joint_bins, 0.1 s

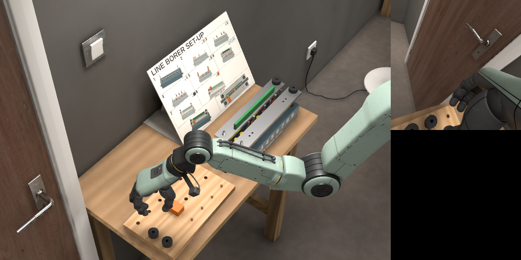R joints -28 19 96 1 -79 -2, 608 313 146, -1 -1 -100, 86 51 -1, 37, tips 19 28 149, 31 84 150, 8 84 150, -13 48 80. Torso joints 721. Base. Camera 71 1035 1426, 33 -59 -73, -87 -49 0

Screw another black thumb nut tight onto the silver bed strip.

127 127 117 127 141 129 83 128 128 128 128 128 128 128 128 128 128 128 128 128 128 128 128
